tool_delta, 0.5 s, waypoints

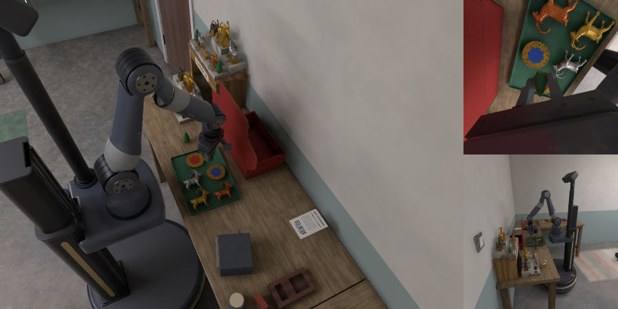R -67 1032 792, -8 100 2, -49 -2 -87, 29. Base. Camera 1147, 1 79 61, 100 -2 0

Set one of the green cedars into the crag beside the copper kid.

R339384522500492507471 B500500500
